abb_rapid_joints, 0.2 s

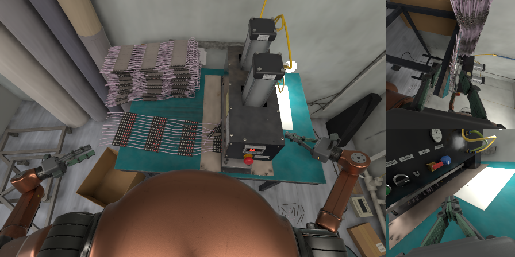R joints 2 29 33 78 -88 87 -86, 506 -433 862, 57 73 -38, 79 -62 0, 0. L joints -18 55 -4 61 -24 79 -39, 373 542 816, 63 -76 -17, 6 -17 98, 57. Torso joints 411. Camera 86 5 1692, 46 3 -89, 7 -100 0
T_ROB_R: MoveAbsJ [2.0,28.7,32.9,77.6,-87.8,87.3,-86.1], vmax, fine, tool0;
T_ROB_R: g_MoveTo 0.0;
T_ROB_L: MoveAbsJ [-17.8,54.7,-3.6,60.9,-24.0,78.7,-39.2], vmax, fine, tool0;
T_ROB_L: g_MoveTo 56.8;
Set_torso [410.9];

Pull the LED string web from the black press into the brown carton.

T_ROB_R: g_MoveTo 0.1;
T_ROB_L: MoveAbsJ [-15.2,52.9,-5.9,56.1,-22.8,81.5,-38.6], vmax, fine, tool0;
